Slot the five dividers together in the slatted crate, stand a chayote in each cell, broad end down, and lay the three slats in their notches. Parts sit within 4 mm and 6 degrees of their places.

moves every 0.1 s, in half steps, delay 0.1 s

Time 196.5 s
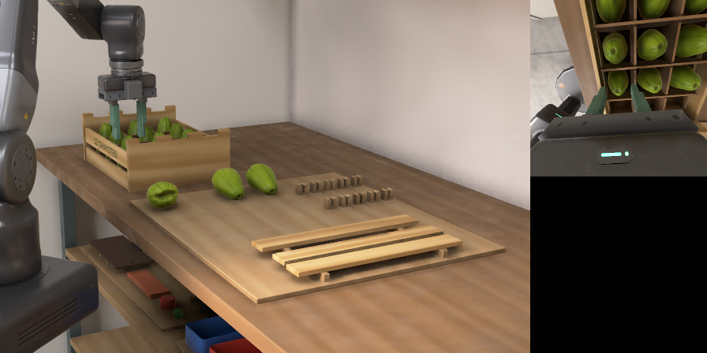C516 R431606700500600501588500547044e399495632

R567442440515502509500
R588480424513502507500
R597502417513502507500
R596504415515502506500
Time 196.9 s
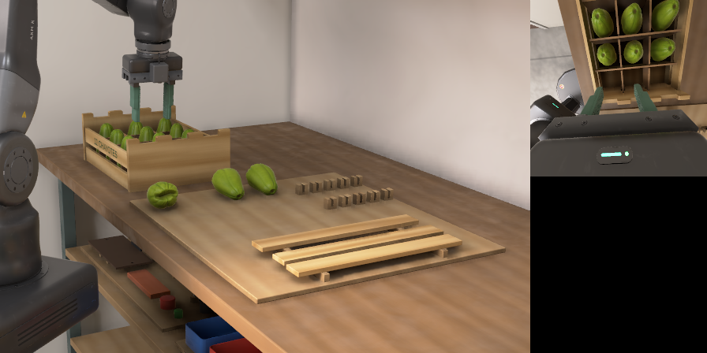C516 R446596687494599512589500546064e401491618

R595506414512502506500
R596506415512502506500
R599506415512502506500
R596508415512502506500
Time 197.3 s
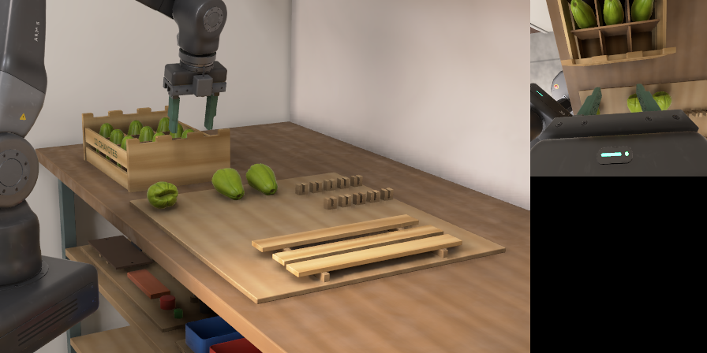C516 R467598669489597523590500545064e409490612

R590520420512500506500
R578530431512500503500
R551538455510502503500
R522538480507502502500
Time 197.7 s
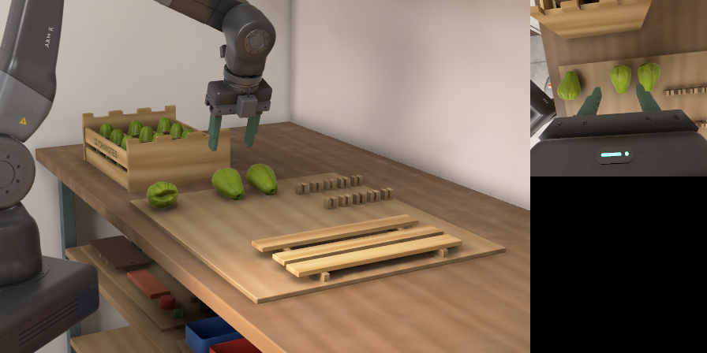C516 R486603653485594532590499544064e421493610

R504524495
hold
R497498500500500500500
hold
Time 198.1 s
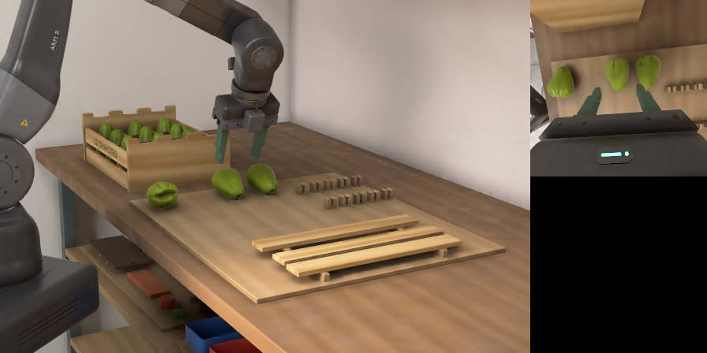C516 R487607652484593534590500544064e426495610

hold
hold
hold
R496498501
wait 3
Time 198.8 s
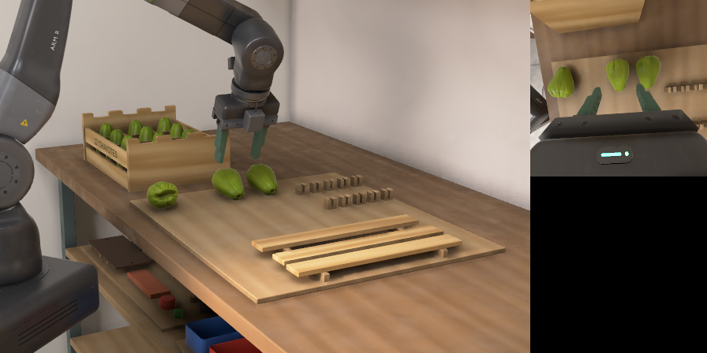C516 R487607652484593534590500544064e426495610

R493520508508500504500
R491540515516498508500
R491550517519498508500
R489550519519498508500
